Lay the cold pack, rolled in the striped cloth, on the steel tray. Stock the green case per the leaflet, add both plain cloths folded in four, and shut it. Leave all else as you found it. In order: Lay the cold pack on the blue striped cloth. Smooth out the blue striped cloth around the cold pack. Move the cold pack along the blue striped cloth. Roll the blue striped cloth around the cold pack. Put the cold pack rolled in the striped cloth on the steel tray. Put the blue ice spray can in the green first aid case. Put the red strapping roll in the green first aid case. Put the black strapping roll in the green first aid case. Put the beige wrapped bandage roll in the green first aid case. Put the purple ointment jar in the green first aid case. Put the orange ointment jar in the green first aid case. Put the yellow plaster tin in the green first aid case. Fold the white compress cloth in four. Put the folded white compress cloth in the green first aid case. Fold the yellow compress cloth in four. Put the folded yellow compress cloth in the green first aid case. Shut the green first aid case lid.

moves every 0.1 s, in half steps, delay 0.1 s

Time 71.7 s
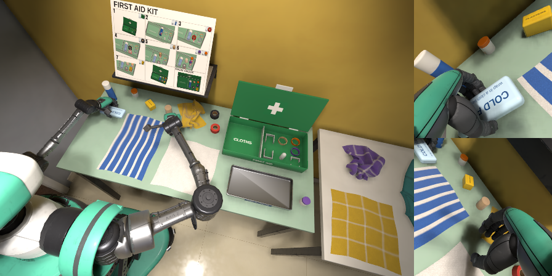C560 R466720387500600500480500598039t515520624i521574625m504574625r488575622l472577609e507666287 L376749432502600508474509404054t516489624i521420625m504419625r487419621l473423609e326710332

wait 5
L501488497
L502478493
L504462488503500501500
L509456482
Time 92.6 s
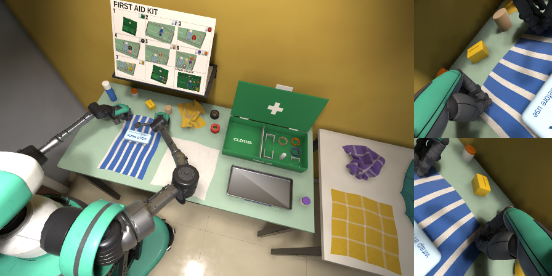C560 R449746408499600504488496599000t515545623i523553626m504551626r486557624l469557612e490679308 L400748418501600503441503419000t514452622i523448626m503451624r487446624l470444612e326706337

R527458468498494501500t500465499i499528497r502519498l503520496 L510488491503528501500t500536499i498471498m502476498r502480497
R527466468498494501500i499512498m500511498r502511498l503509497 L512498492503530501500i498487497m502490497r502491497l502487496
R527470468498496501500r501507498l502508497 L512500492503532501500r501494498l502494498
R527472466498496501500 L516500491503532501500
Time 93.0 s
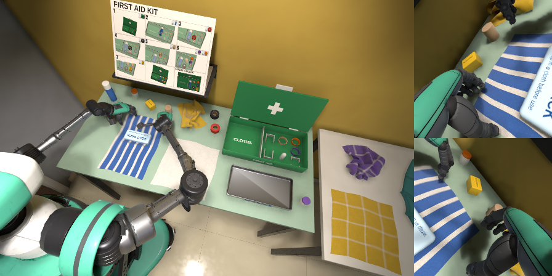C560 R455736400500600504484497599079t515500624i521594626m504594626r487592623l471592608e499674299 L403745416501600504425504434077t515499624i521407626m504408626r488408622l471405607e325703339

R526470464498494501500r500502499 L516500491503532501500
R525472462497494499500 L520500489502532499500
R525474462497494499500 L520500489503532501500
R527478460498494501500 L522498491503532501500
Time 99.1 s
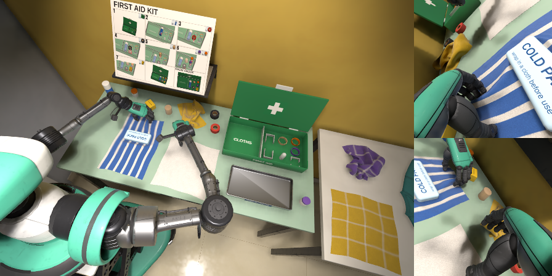C560 R477723379500600500472500596081t515499624i521595626m504595626r487596621l472597606e515663278 L423750418503600509400502509055t513493624i521422625m504422625r488422621l473418609e347695355

L502508499i500504500m500503500r500507500l500509500
Lt502491500i500507499m500504499r500507500l500509500
Lt502489500i500507499m500504499
L499508498t502488499i500506499m500504499r500503500l500503500
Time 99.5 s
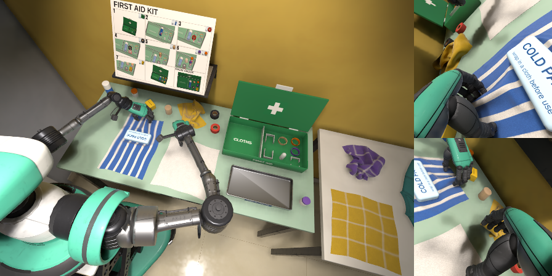C560 R477723379500600500472500596081t515499624i521595626m504595626r487596621l472597606e515663278 L423750418503600509400502510049t514491624i521427625m504426625r488429621l473427609e347695355

Lt502488500i500504500m500503500r500503500l500503500
Lt502490499i500504500m500504500r500504500l500503500
Lt502493500r500504500l500504500
Lt501495500m500503500r500504500l500504500
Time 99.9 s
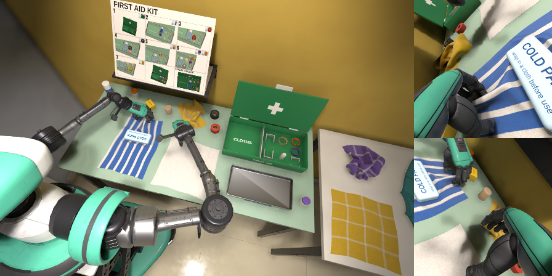C560 R477723379500600500472500596081t515499624i521595626m504595626r487596621l472597606e515663278 L423750418503600509400502510037t514484624i521432624m504430625r488433621l473431609e347695355

Lt501497500r500504500l500504500
hold
Lt501498500i500500501m500501501l500502500
hold
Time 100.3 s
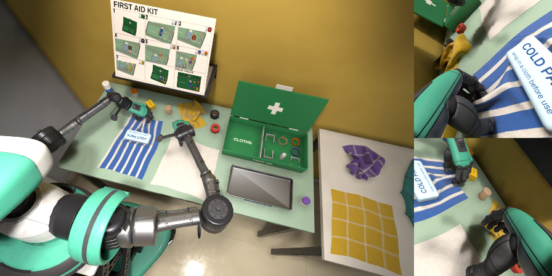C560 R477723379500600500472500596081t515499624i521595626m504595626r487596621l472597606e515663278 L423750418503600509400502510036t514484624i521433625m504433625r488437621l473435609e347695355

Lr500501500l500501500
Li500501500m500502500r500502500l500502500
hold
Li500501500
Lt501497500r500501500
hold
Li500501500m500501500l500501500
Lt501495500i500502500
Lt502489499i500505499m500503499r500501500
L500508500t502481497i500508498m500504498
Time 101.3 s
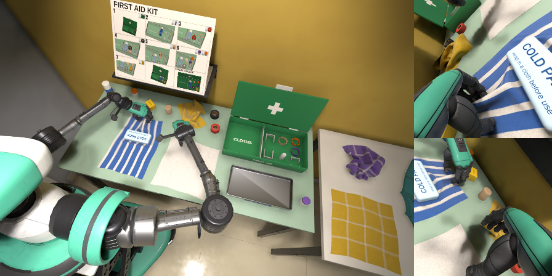C560 R477723379500600500472500596081t515499624i521595626m504595626r487596621l472597606e515663278 L423750418503600509400502510032t514483624i521436625m504436625r488440621l473438609e347695355

Lt503475495i500511497m500506498l500501500
Lt502479495i500509497m500506498r500502500l500502500
Li500507498m501505499r500503500l500503500
Lt500494499i500505500m501505500r500505500l500504500
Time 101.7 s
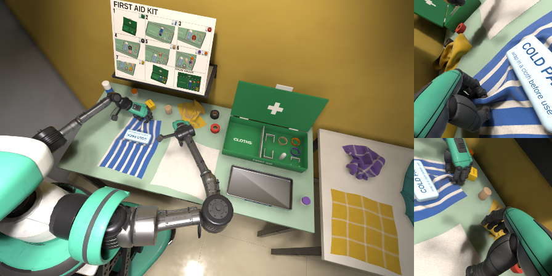C560 R477723379500600500472500596081t515499624i521595626m504595626r487596621l472597606e515663278 L423750418504600509401503510001t516460620i521446622m504442623r488441621l473440609e347695354

Lt500494499l500504500
L498506501t501493498i499506499m500504500r500504500l500504500
Lt501491497i499507498m500504499r500504500l500505500
Lt501490497i499508498m500504500r500504500
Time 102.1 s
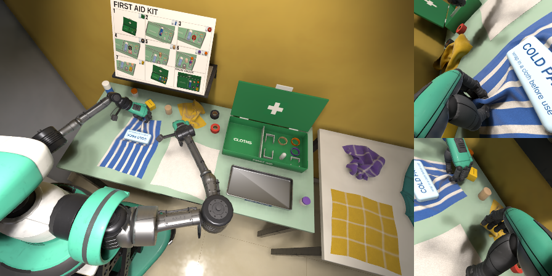C560 R477723379500600500472500596081t515499624i521595626m504595626r487596621l472597606e515663278 L423750418504600509401503510000t515461621i521448623m505448623r488447622l473445609e347695354

L498508501m500503500r500503500l500503500
Lt502489496i500509497m500503499r500503500l500503500
Lt502487496i500510497m500504499r500503500l500503500
hold
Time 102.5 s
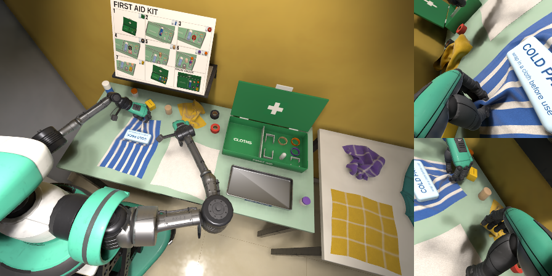C560 R477723379500600500472500596081t515499624i521595626m504595626r487596621l472597606e515663278 L424750418504600509401504510000t515461622i521449624m505450623r488451622l473449609e347695354

L497508499r500502500l500502500
Lt502485495i498511496m500504499
hold
Lm500505499
Lt502483493i499512495
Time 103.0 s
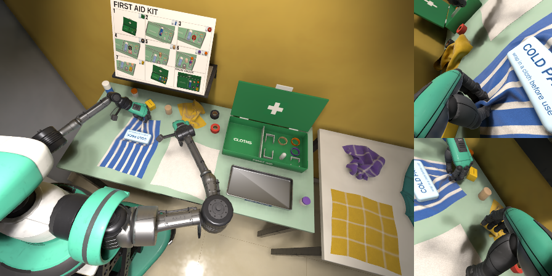C560 R477723379500600500472500596081t515499624i521595626m504595626r487596621l472597606e515663278 L423750418504600509401503510000t515461623i521449625m504451624r488453622l473451609e347695354

Lm500505498
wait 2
Lt502483494
Li498512495
hold
Li499513495m501505498
Lt503482493
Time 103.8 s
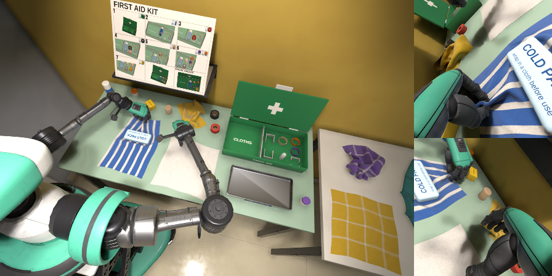C560 R477723379500600500472500596081t515499624i521595626m504595626r487596621l472597606e515663278 L424750417504600508401504510000t514461623i520449625m504452625r488453622l473451609e347695354

Lm501506497
Li497513495
L500500500500500500500
L497500499502502499500t502481492i496513494m500507497
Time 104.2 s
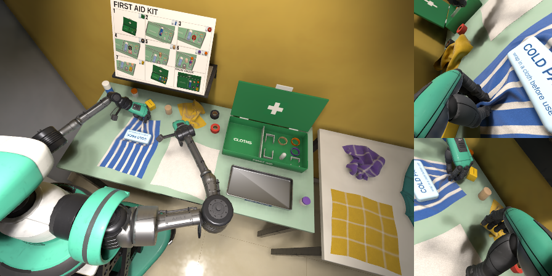C560 R477723379500600500472500596081t515499624i521595626m504595626r487596621l472597606e515663278 L424750418504600508401503510000t515461623i522450626m504452625r488453622l473451609e347695354

L497496497504502501500
L496484493509504501500i499514494
L496472489510506499500t505481493
L495468485512506498500
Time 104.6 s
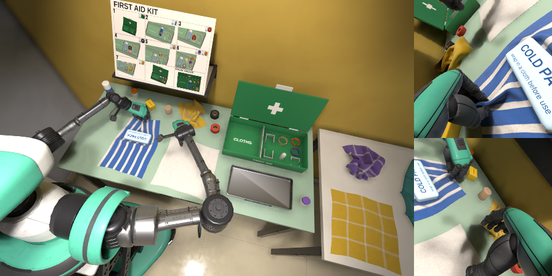C560 R477723379500600500472500596081t515499624i521595626m504595626r487596621l472597606e515663278 L423748417504599513401503512000t514461623i521449626m503453625r488453622l473451609e344696354

L495470485512506498500
L494474481514504498500t501481493
L493474479516502497500
L494474475516500497500
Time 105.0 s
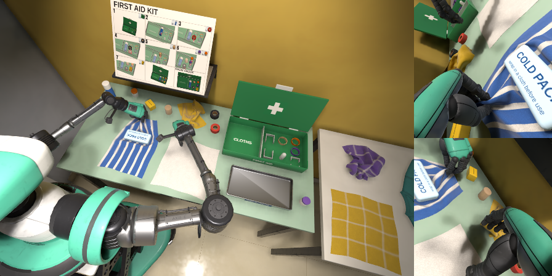C560 R477723379500600500472500596081t515499624i521595626m504595626r487596621l472597606e515663278 L422741413507597524401503516000t516459623i525449626m503454625r488453622l473451609e335700352

L493476473518500496500
L492480469517500494500
L492484469517500494500
L491490467516500497500
